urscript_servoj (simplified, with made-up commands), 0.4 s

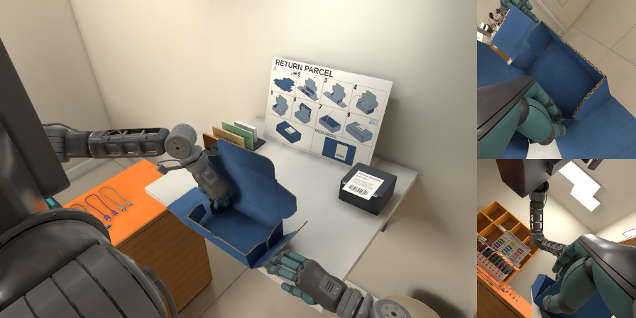R joints 2 33 -12 82 129 -91 -110, 388 -183 881, 0 86 -51, -16 51 85, 41, tips 15 19 124, 21 75 125, 4 75 125, -13 75 121. L joints 40 41 -61 105 59 -65 -43, 486 116 859, 25 23 -94, -1 97 23, 0, tips 16 -39 123, 21 -51 125, 5 -50 123, -12 -49 120. Torso joints 393. Base. Camera 30 -448 1525, 58 57 -58, 66 -74 -8
right: servoj([0.0344, 0.5762, -0.2168, 1.4245, 2.2530, -1.5886, -1.9158])
right: rq_move(147)
right: set_thumb([0.015, 0.019, 0.124])
right: set_index([0.021, 0.075, 0.125])
right: set_middle([0.004, 0.075, 0.125])
right: set_ring([-0.013, 0.075, 0.121])
left: servoj([0.7062, 0.7199, -1.0618, 1.8358, 1.0288, -1.1378, -0.7515])
left: rq_move(255)
left: set_thumb([0.016, -0.039, 0.123])
left: set_index([0.021, -0.051, 0.125])
left: set_middle([0.005, -0.050, 0.123])
left: set_ring([-0.012, -0.049, 0.120])
set_torso([0.393])
set_base([0.000, 0.000, 0.0000])

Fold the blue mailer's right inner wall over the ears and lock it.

right: servoj([0.1975, 0.5596, -0.2869, 1.2850, 2.2363, -1.6186, -1.8583])
right: rq_move(145)
right: set_ring([-0.013, 0.076, 0.122])
left: servoj([0.6952, 0.7172, -1.0726, 1.8188, 1.0273, -1.1320, -0.7596])
left: set_thumb([0.021, -0.077, 0.101])
left: set_index([0.018, -0.027, 0.112])
left: set_middle([0.005, -0.043, 0.119])
left: set_ring([-0.011, -0.047, 0.120])
set_base([0.000, 0.000, -0.0001])
